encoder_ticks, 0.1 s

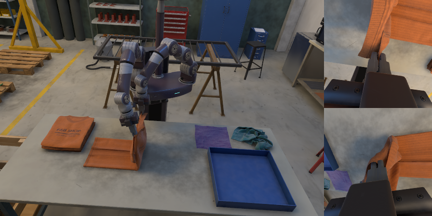R joints 28 13 38 88 26 40 -25, 445 -326 1119, 20 22 -95, -37 -89 -28, 2. L joints -64 36 12 83 0 49 40, 261 -230 1115, 0 0 -100, -41 -91 0, 6. Torso joints 860. Base. Camera 1330 -546 1952, -75 32 -58, 36 93 5
2372,2191,2480,3047,2349,2507,1760,2,1315,2458,2187,2991,2047,2602,2508,6,860,0,0,2048

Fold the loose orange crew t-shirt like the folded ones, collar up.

2363,2186,2481,3052,2352,2503,1766,0,1321,2449,2191,3001,2047,2596,2502,6,860,-2,-4,2048
